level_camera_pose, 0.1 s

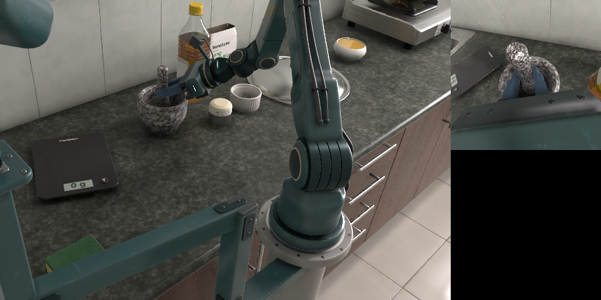R -106 607 1068, -85 50 17, 20 -1 98, 27. Camera 717, 5 59 81, 100 -8 0
R473652517415550517520499598027

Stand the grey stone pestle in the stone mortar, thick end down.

R473653517415550517520499598067
